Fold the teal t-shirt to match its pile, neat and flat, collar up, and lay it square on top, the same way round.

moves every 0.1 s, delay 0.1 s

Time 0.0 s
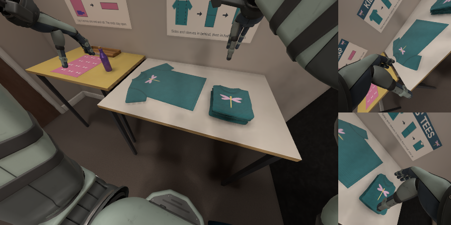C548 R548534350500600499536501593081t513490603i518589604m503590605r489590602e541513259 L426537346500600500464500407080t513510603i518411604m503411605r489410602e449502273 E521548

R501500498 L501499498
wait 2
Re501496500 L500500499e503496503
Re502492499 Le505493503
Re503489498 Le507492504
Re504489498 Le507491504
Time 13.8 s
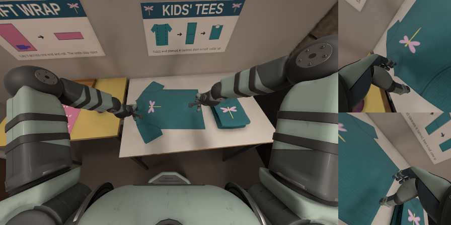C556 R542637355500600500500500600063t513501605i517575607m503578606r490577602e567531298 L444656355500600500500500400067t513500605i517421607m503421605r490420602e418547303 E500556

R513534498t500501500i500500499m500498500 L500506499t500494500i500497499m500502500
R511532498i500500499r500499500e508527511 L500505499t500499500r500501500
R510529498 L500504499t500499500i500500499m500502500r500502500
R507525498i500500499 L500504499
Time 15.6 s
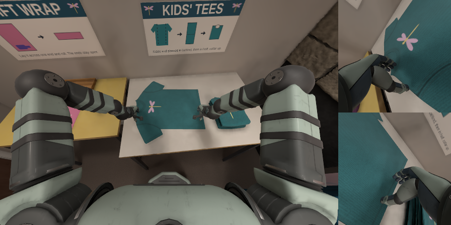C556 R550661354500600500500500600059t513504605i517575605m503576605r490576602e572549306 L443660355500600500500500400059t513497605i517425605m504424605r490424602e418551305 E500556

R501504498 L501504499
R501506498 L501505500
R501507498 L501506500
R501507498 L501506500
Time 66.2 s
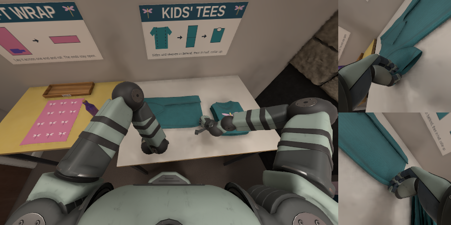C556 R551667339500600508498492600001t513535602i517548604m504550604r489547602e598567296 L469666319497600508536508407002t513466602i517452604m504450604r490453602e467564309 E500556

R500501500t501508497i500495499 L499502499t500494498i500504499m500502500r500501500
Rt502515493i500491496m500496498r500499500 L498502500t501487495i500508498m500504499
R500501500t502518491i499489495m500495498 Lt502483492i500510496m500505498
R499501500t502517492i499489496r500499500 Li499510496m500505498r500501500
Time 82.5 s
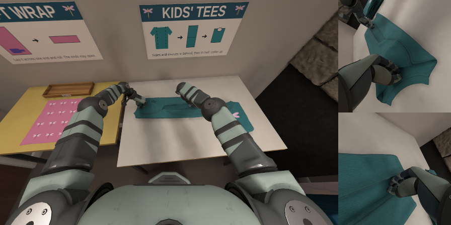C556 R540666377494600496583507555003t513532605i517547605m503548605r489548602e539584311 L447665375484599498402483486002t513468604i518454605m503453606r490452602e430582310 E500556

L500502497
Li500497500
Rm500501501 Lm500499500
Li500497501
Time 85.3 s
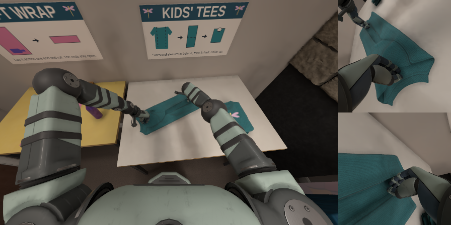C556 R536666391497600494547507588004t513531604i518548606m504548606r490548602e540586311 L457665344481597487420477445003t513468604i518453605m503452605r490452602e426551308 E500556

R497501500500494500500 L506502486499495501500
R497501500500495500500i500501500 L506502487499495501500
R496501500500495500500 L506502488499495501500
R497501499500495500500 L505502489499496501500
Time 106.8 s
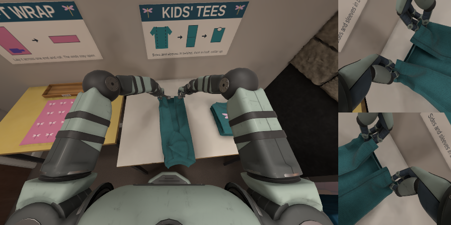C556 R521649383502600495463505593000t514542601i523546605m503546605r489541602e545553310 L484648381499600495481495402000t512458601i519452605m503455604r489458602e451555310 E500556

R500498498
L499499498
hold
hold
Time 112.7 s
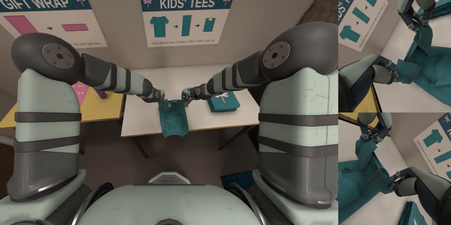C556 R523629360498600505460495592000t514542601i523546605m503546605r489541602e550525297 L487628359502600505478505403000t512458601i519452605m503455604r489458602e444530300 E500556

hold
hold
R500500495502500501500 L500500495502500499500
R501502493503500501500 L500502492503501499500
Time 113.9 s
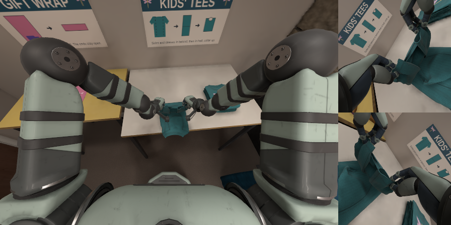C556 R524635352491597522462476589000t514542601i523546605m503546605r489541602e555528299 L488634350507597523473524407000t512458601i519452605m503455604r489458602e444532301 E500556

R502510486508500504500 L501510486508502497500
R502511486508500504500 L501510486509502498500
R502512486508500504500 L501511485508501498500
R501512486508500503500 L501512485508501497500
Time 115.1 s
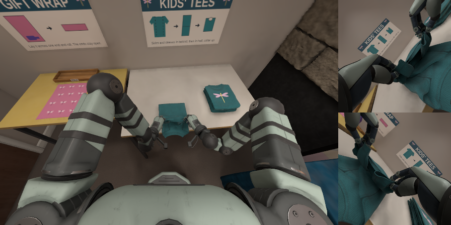C556 R525651337477583552468444576000t514542601i523546605m503546605r489541602e580578307 L489649335517582554475557422000t511458601i517451606m503455604r489458602e452557311 E500556

R500511491506499502500e521536478 L500511491506500498500
R500510491505499502500e516531479 L499511492505500498500
R500509492505500502500e511526482 L499510493504500499500
R500508493504500501500e507521485 L500509493504500499500
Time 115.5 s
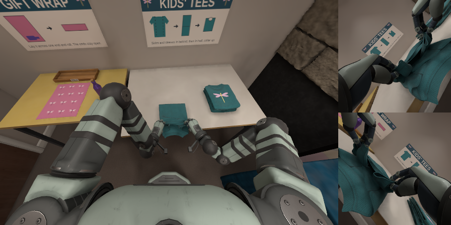C556 R526655333475578558469437571000t514542601i523546605m503546605r489541602e591594297 L489654332519577560476563426000t511458601i516451606m503455604r489458602e456567312 E500556

R500507494503500501500e505516488 L500507493503500499500
R500506495503500501500e503513490 L500505495503500499500
Re501507495 L499503497
L499501498
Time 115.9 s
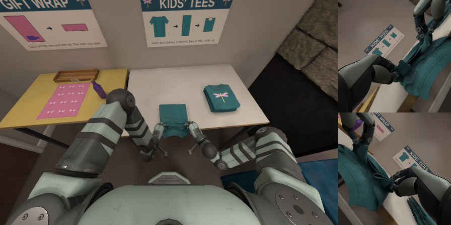C556 R526659332474574561470433568000t514542601i523546605m503546605r489541602e594603291 L490657330520574564477567429000t511458601i516451606m503455604r489458602e457573312 E500556

R499499499
hold
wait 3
L498500500
hold
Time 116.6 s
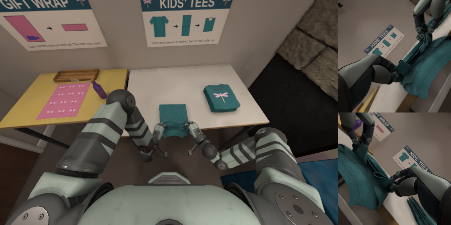C556 R526658332474574561471433568000t514542601i523546605m503546605r489541602e594603291 L489657330520574564477567429000t511458601i516451606m503455604r489458602e457574312 E500556

hold
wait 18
R499500498 L500500497
R499501496e503504495 L500501495
R500502494e505506492 L500502494
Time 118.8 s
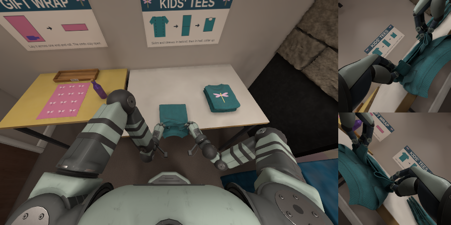C556 R526659331474574561470433568000t514542601i523546605m503546605r489541602e594603290 L489657330520574564477567429000t511458601i516451606m503455604r489458602e458574312 E500556

R501502493e505506491 L500502493
R500502493e504506492 L499502492
R500503493e503506493 L499503492
R499503493e503505493 L499503493
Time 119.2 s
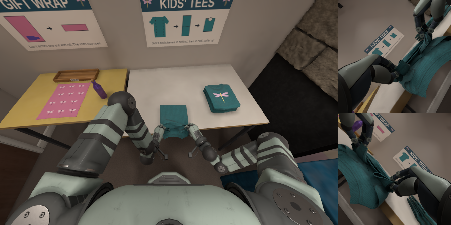C556 R526660329474574561471433568000t514542601i523546605m503546605r489541602e596606287 L489659327520574564477567429000t511458601i516451606m503455604r489458602e457576312 E500556

R499502493e503505493 L500502493
R500502495e503505493 L500502493
R500501496e503504494 L500501494
R500500497 L499500497
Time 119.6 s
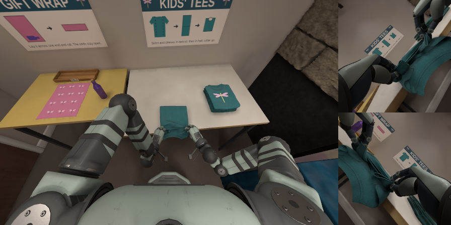C556 R527661327474574561471433568000t514542601i523546605m503546605r489541602e597608284 L490660325520574564477567429000t511458601i516451606m503455604r489458602e457579312 E500556

hold
hold
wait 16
R499499499t502518490i493486494 Lt505482490
R499498499t501509496i494490496m501495498r500503500e502501496 L500499499t503490496i500513495m501503499r500498500
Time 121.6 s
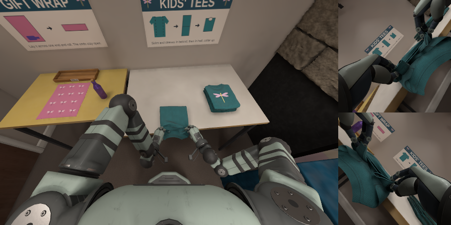C556 R527661326473574561470433568000t514542601i523546605m503546605r489541602e598609283 L490660324520574564477567429000t511458601i516451606m503455604r489458602e457579312 E500556

Rt500494502i497498499m501501500r500507500e504502494 L500498499t502505502i501503499m501497501r500493500
R499498498t501488504i500500499m501501500 Lt501511504i501501500
Rt501483504i499504500m501504500r500507500e503502495 L500498499t501517504i500497500m500493501r500493499
R499498499t501487503i499501500m500501499r500503500 L500498499t500513503i500500499m500497500r500498500
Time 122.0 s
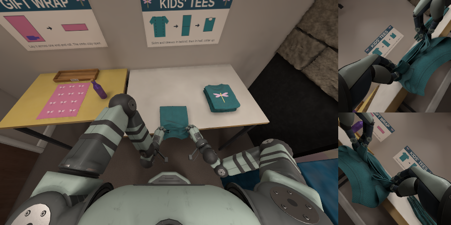C556 R527661326473574561471433568000t512538602i519549605m503549606r489547602e599609281 L490659324520574564477567429000t512462602i518450606m503452605r489453602e457579312 E500556

R499498499t500491501i499504500m500504500r500505500e503502494 Lt500509501i500497499m500495500r500496500
R498498499t500498500i500501500m500501500r500502500e503502494 L499498499t500501500i500500499m500499500r500498500
R499498498t500498500i500504500m500505500r500505500e503502494 L500498499t500502499i500496500m500497500r500495500
R499498498t500501500i500502500m500502500r500502500e502501495 L500498499t500500499i500498500m500499500r500498500
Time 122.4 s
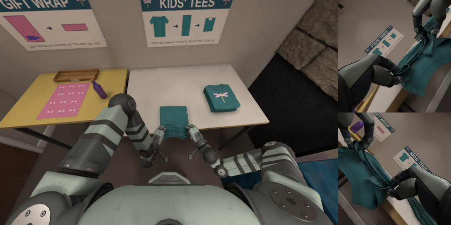C556 R526660326474574561470433568013t513525605i517551605m503551605r489551602e600610279 L490659324520574564477567429014t512475605i518449605m503448605r489449602e457578312 E500556

Rt500497500i500505500m500505500r500505500e502502495 L500498499t500504500i500495501m500496500r500495500
R499498499t500499500i500501500m500501500r500501500 L500498498t500502500i500498500m500498500r500498500
R499499496t500496500i500504500m500504500r500504500e503502494 L500499495499500500500t500505500i500495500m500495500r500495500
R499499493499500500500t500499500i500501500m500501500r500501500e503503492 L500500492498500500500t500501500i500499500m500499500r500499500
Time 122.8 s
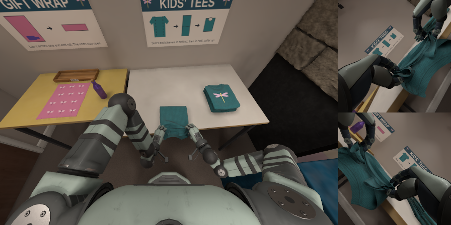C556 R526660326473574561470433568019t513524605i518555605m503556605r489556602e601611277 L490658324520574564477567429019t513477604i518445605m503445605r489444602e457578312 E500556

R500500489t500496500i500504500m500504500r500504500e503504491 L500500490497500501500t500504500i500496500m500496500r500496500
R500500488499500499500t500499500i500501500m500501500r500501500e503504491 L500500488496500501500t500502500i500498500m500498500r500499500
R500501487498500499500t500496500i500504500m500504500r500504500e503504490 L500500487496500501500t500505500i500495500m500495500r500495500
R500500486498500499500t500499500i500501500m500501500r500501500e503503490 L500500486496500501500t500501500i500499500m500499500r500499500
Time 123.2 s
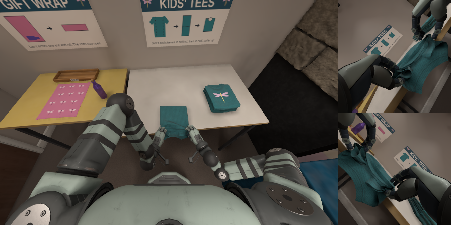C556 R526660322474575560470434569025t513521605i518558605m503559605r489559602e603612273 L491659321519577560476563426026t512480604i518441605m503441605r489441602e455579312 E500556

R500500485498500499500t500495500i500504500m500504500r500504500e503503490 L500500486496500502500t500504500i500496500m500496500r500496500
R500501486t500499500i500501500m500501500r500501500e502504489 L500500486495500502500t500502500i500499500m500499500r500499500
R500501487499500499500t500496500i500504500m500503500r500504500e502504489 L500501487495500501500t500505500i500495500m500495500r500495500
R500500487499500499500t500499500i500501500m500501500r500501500e502504490 L500501488496500501500t500502500i500499500m500499500r500499500
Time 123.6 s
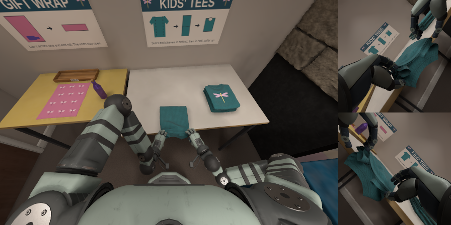C556 R527660317475577558470437571031t512518605i518561605m503562605r489562602e604614268 L491659315517582555475558422033t512483604i518438605m503437605r489437602e452580312 E500556

R500500489499500499500t500496500i500504500m500504500r500504500e502503491 L500500489497500501500t500504500i500496500m500496500r500496500
R499500491499500499500t500493500i500506500m500506500r500506500e502502492 L500500491498500500500t500506500i500494500m500494500r500494500
R499500494499500500500t500492500i500507500m500507500r500507500 L500500495499500500500
hold
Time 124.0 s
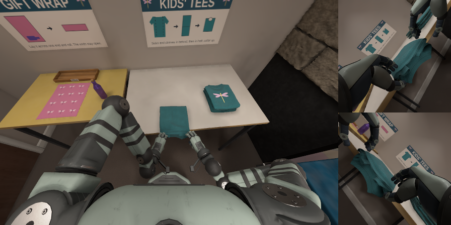C556 R527661312476579557469438572039t512514605i518565605m503566605r489566602e605615264 L491660310516584551474554420042t512488604i518433605m503433605r489433602e450582312 E500556

L499499499
Ri500501500
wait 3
R498499500
hold
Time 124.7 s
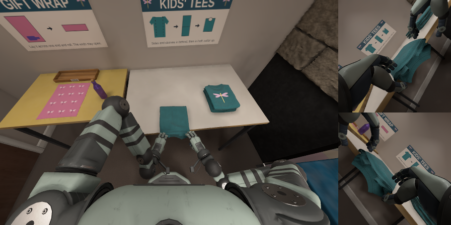C556 R527661312476579556469439572049t512508605i518570605m503570605r489571602e606616263 L491660310516585551474553419049t512491604i518430605m503430605r489430602e450582312 E500556

R499500499
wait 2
R499499499
hold
Rt500499500i500502500m500502500r500502500 L499500499t501502500i500498500m500498500r500498500
R500500499501500500500 L498501500500501500500
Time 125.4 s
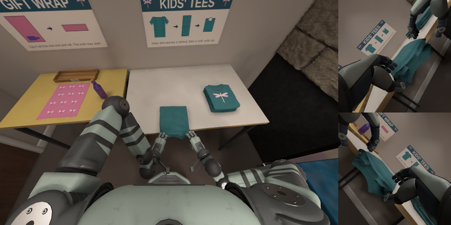C556 R527661312476579556469439572049t512508605i518570605m503570605r489571602e605616264 L491660310516585551474553419049t512491604i518430605m503430605r489430602e450582312 E500556

R500501499503500501500t500497500i500503500m500503500r500503500 L497501501501501500500t500503500i500498500m500498500r500497500
R501501499503499501500 L496501502501501499500t500503500i500498500m500498500
R501501500503499501500t500496500i500503500m500503500r500503500 L496502502501501499500i500497500m500498500r500498500
R501501500504500502500i500503500m500503500r500503500e500503496 L496502503502501499500t500503500i500496500m500496500r500497500
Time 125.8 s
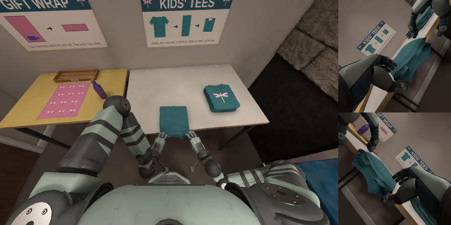C556 R527662312474577558469436571054t512506605i518573605m503573605r489573602e605616263 L490660311517584551473554420054t513494604i518428605m503427605r489427602e451581312 E500556

R500502500504500502500t500497500i500503500m500503500r500503500 L496502503502501500500i500498500m500498500
R500503501504499501500t500496500i500504500m500504500r500504500 L496502504502502500500t500505500i500496500m500495500r500495500
R500502502504499502500 L496503505502502499500t500503500i500498500m500498500r500498500
R500502502504499502500t500495500i500505500m500505500r500505500 L497503505502502499500t500505500i500495500m500495500r500495500
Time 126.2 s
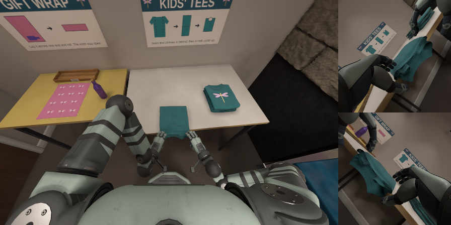C556 R528662313472573562470432567062t512502605i518577605m503577605r489577602e605617262 L489661312519583553472556422061t513497604i518424605m503424605r489423602e454580312 E500556

R500503502505499502500i500503500m500503500r500503500 L497503505502501499500t500502500i500498500m500498500r500498500
R500503503505499502500t500494500i500505500m500505500r500505500e497506495 L497503505502501499500t500505500i500495500m500495500r501495500
R500503503505500502500t500497500i500503500m500503500 L497504506502502499500t500502500i500498500m500498500r501498500
R500504503505500502500t501495499i500505500m500506500r501506500e496506494 L498504506502502499500t500505500i500495500m500495500r500495500
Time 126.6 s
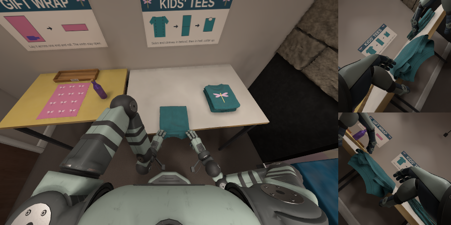C556 R528663314469568567472426561073t512496605i518582605m503581605r489582602e604619261 L488663315521581555471559424070t512502604i518419605m503420605r489419602e458580312 E500556

R499504504505499502500t501498500m500504500r501503500e495506496 L499503507503502499500t500502500i500498500m500498500r500498500
R499504505504499502500t500495499i500504499m500506500r500505500 L498504507503502499500t500505499i500496499m500495500r500495500
R498503505504500502500 L499504507503501499500t500505499i500496499m500494500r500494500
R498503506504500501500 L500503507503501499500
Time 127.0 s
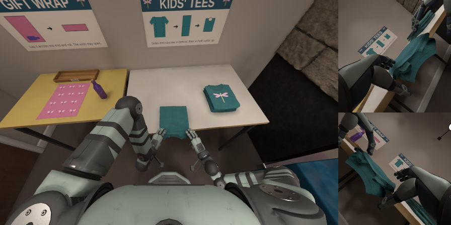C556 R528665316466562571474421556081t513492604i518587605m503587605r490588602e602621260 L488665319524578557470562428078t512506604i518415605m503415605r490415602e463580311 E500556

R497504507503500501500e494507498 L500503508503501499500
R497503508503500501500e494507496 L501503508503501499500
R496503508502500501500e493507498 L502503508503501499500
R496503508502500501500 L502504507502501499500
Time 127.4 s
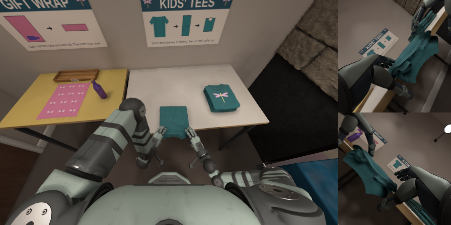C556 R527667320465558574476418552081t512490603i518589604m503590605r489590602e599624259 L488666322526576560470565431080t512511603i518411604m503410605r489409602e465582310 E500556

R496504508502500501500 L502504506502501499500
R496503508502500501500 L502503506502501499500
R496502507502500501500 L502502506502500499500
R497501505502500500500 L502501505502500499500
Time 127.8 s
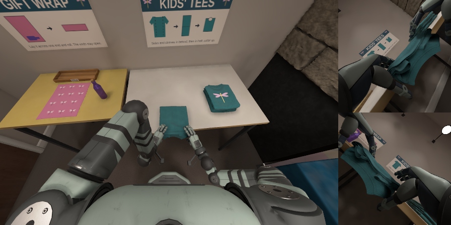C556 R525669324464555576477416550081t512490603i518589604m503590605r489590602e596626260 L490668325528573562469568433080t512511603i518411604m503410605r489409602e468584308 E500556

R497501503502500500500 L501501503
hold
hold
hold
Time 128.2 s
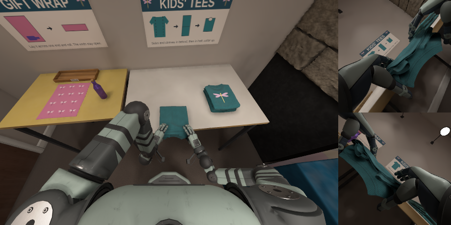C556 R525669325464553577477415548081t512490603i518589604m503590605r489590602e594628261 L491668327529572563470569435080t512511603i518411604m503410605r489409602e468584308 E500556

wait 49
R498496502t500501500i500499500m500499500r500499500 L500497501t500499501m500501500r500502500
R497493504t500502501i500498501m500497500r500498500 L500494502t500498501i500501501m500502500
R497492505499500500500 L501493503501499500500t500495502m500501500r500505500
R497492504t500502501i500498501m500497500r500498500 L501494503t500489503i499506502m500504500r500506500
